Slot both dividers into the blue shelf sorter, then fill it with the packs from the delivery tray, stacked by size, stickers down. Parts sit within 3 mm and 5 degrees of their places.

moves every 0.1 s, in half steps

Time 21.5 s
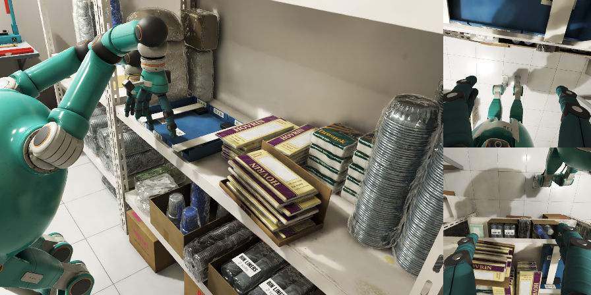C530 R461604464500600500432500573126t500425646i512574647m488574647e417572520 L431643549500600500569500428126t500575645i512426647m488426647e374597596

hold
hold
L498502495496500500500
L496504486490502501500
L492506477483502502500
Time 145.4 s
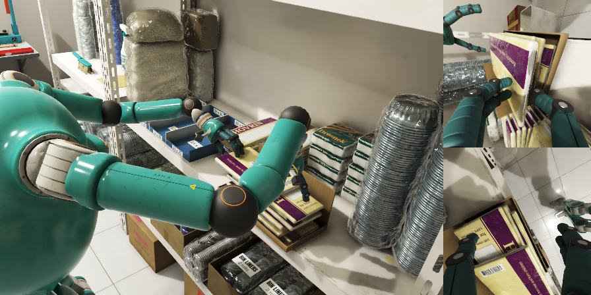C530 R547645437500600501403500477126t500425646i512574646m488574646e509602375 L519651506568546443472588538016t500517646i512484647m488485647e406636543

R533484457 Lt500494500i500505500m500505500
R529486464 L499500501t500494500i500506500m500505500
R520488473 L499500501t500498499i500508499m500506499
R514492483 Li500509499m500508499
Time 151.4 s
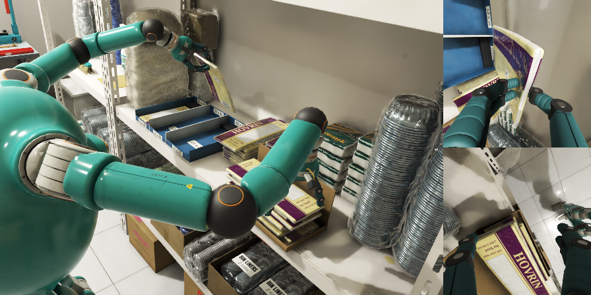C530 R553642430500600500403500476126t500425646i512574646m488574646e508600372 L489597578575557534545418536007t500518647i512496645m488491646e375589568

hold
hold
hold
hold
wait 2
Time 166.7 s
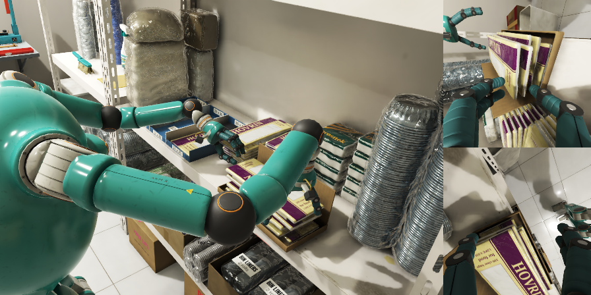C530 R552650430500600500403500476126t500425646i512574647m488574646e508603371 L519654506568546442472588538040t500529645i512472647m488472646e406640539

R488524516 L507504481
R481514523 L505502486
R475504532
R471500539
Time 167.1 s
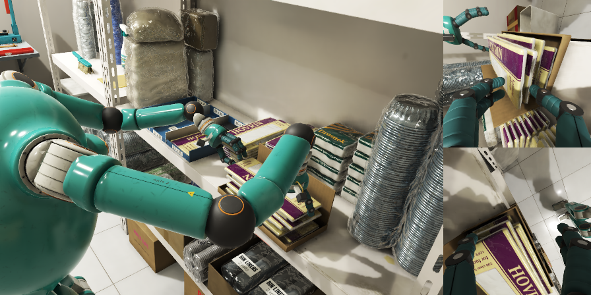C530 R549654434501600500403501477126t500424645i512574646m488574646e508605372 L521654503567546442472588538040t500529645i512472647m488472646e407640537

R470500540t500501500e506500522
R474500536
R481500526500500503500t500502500
R486502517 L500502500
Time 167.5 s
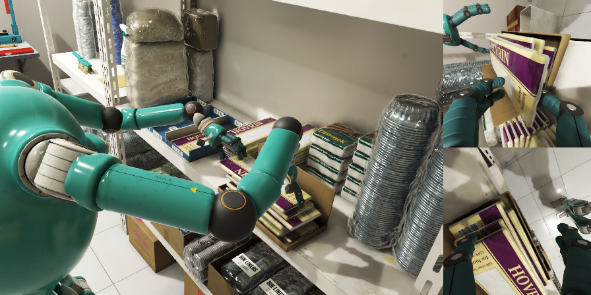C530 R543654442500600500403500477126t500424645i512574647m488574646e509606376 L520654503568546442472588538040t500529645i512472647m488472646e407640537

Rt500503501
R497500503500498500500
hold
hold
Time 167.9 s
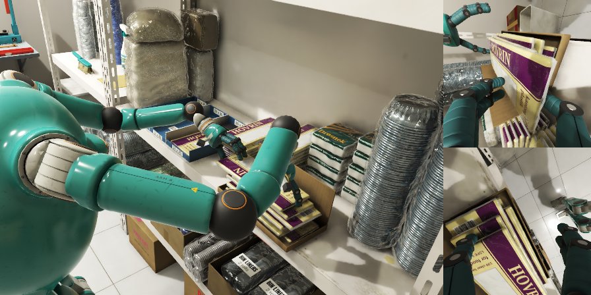C530 R543654443500600500403500477126t500424645i512574646m488574646e509606377 L521655503568546442472588538040t500529645i512472647m488472646e407640537

hold
Rt500503502
hold
hold
hold
Rt500503501
hold
Rt500503501
hold
hold
Lt500500501
hold
hold
Lt500499500
hold
hold
Lt500499499
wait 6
Lt500501500
hold
Lt500499500i500502500m500501500
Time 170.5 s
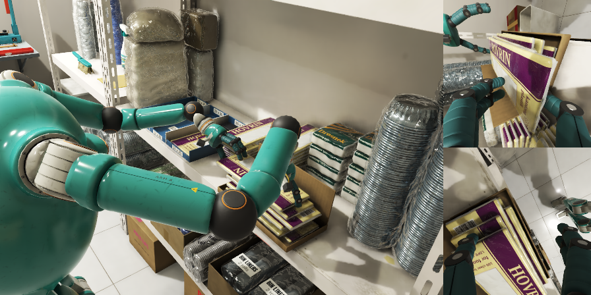C530 R543654443500600500403500477126t500425646i512574646m488574646e509606376 L521654503568546442472588538040t500529645i512472647m488472646e407640537

R501500499 L499500501t500495500i500505500m500504500e497496509
R503500497 L497500503i500505500
R507494490t500502500 L494500506500498500500t500495500i500505500m500504500
R514488483 L492498506t500495500i500505500m500504500
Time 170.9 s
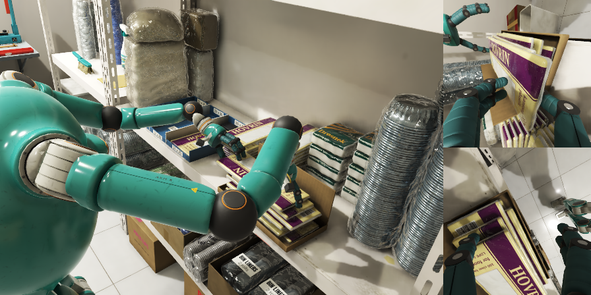C530 R544653441500600500403500477126t500427646i512574647m488574646e509606376 L520655504568546443472588538031t500524645i512477647m488476646e406640539

R520484473t500499499 L490500507t500495500i500505500m500504500
R527478465t500498499 L492500506500498500500t500495500i500505500m500504500
R533474460t500498500 L494502506t500495500i500505500m500504500
R533474460 L496502504t500495500i500505500m500504500
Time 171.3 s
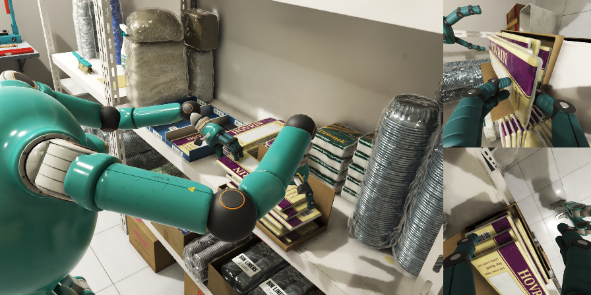C530 R550648434500600500403500477126t500425645i512574646m488574646e509603373 L518655505569546444472588537020t500519646i512483647m488481646e405641540

R526478467 L497500503t500495500i500505500m500504500
R518484478 L497500503t500494500i500505500m500504500
R508492488 L497500503t500494499i500506499m500504500
Lt500493499i500507499m500504500
